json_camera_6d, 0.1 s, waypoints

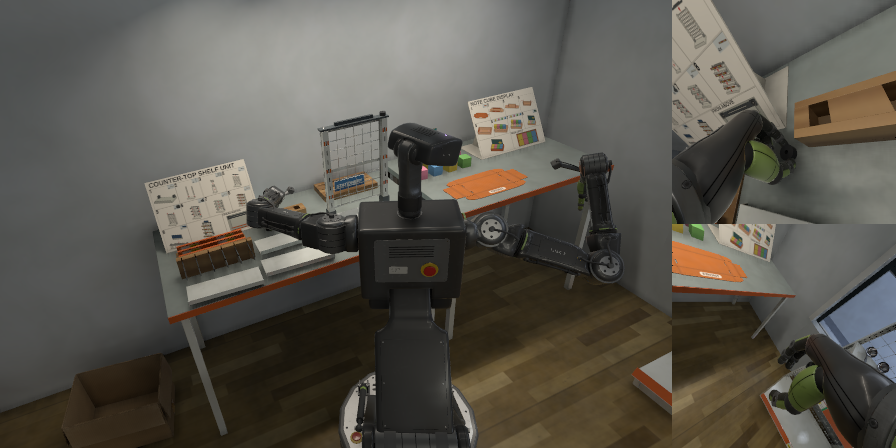R 808 -73 1487, 12 80 58, 55 -54 63, 42, tips 15 18 124, 24 75 125, 6 75 125, -10 40 66, -21 39 59. L -295 13 1975, 8 84 54, 75 30 -59, 9, tips 15 -30 124, 15 -64 125, 6 -44 71, -9 -40 64, -21 -39 57. Base. Camera 1798, -7 -84 -53
{"right": {"position": [0.808, -0.073, 1.487], "rotation": [-0.824, -0.244, 0.511, 0.553, -0.544, 0.631], "gripper": 0.042, "thumb": [0.015, 0.018, 0.124], "index": [0.024, 0.075, 0.125], "middle": [0.006, 0.075, 0.125], "ring": [-0.010, 0.040, 0.066], "little": [-0.021, 0.039, 0.059]}, "left": {"position": [-0.295, 0.013, 1.975], "rotation": [0.655, -0.449, 0.608, 0.752, 0.304, -0.585], "gripper": 0.009, "thumb": [0.015, -0.030, 0.124], "index": [0.015, -0.064, 0.125], "middle": [0.006, -0.044, 0.071], "ring": [-0.009, -0.040, 0.064], "little": [-0.021, -0.039, 0.057]}, "base": [0.000, 0.000, 0.000]}

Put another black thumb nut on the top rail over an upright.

{"right": {"position": [0.808, -0.073, 1.487], "rotation": [-0.823, -0.244, 0.513, 0.554, -0.543, 0.631], "gripper": 0.042, "thumb": [0.015, 0.018, 0.124], "index": [0.024, 0.075, 0.125], "middle": [0.006, 0.076, 0.125], "ring": [-0.010, 0.040, 0.065], "little": [-0.021, 0.040, 0.059]}, "left": {"position": [-0.297, 0.003, 1.968], "rotation": [0.648, -0.453, 0.612, 0.758, 0.307, -0.576], "gripper": 0.000, "thumb": [0.016, -0.041, 0.121], "index": [0.017, -0.053, 0.122], "middle": [0.006, -0.044, 0.067], "ring": [-0.010, -0.040, 0.060], "little": [-0.020, -0.040, 0.054]}, "base": [0.000, 0.000, 0.000]}
